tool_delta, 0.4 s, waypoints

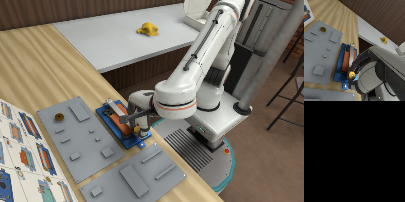R 22 549 463, 0 100 2, -36 -1 93, 31, tips 20 39 177, 34 92 178, 8 93 178, -14 59 85, -31 56 77. Base. Camera 616, 8 67 74, 99 -12 0

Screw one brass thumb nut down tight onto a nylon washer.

R501500500499503398499t500501500i500501501m501501500r500499508l501500506 B500500500
